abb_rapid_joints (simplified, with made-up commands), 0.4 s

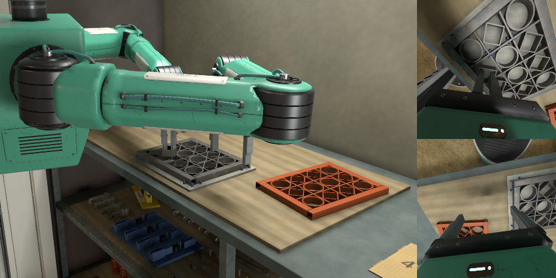R joints 88 31 -91 114 -92 89 -117, 493 -72 991, 0 0 -100, -34 94 0, 110. L joints 85 48 -101 133 -103 82 151, 401 170 929, 1 1 -100, 90 -43 0, 12. Torso joints 661. Base. Camera 50 -1122 1422, 33 89 -33, 94 -34 1
T_ROB_R: MoveAbsJ [87.9,30.8,-90.6,113.6,-92.2,89.0,-117.0], v10, fine, tool0;
T_ROB_R: g_MoveTo 109.8;
T_ROB_L: MoveAbsJ [85.5,47.6,-100.6,132.9,-102.6,82.2,150.8], v10, fine, tool0;
T_ROB_L: g_MoveTo 12.5;
Set_torso [660.7];
Set_base [0.0,0.0,0.0];

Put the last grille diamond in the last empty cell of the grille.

T_ROB_L: MoveAbsJ [85.3,47.8,-100.7,133.0,-102.8,82.1,150.8], v10, fine, tool0;
T_ROB_L: g_MoveTo 15.1;
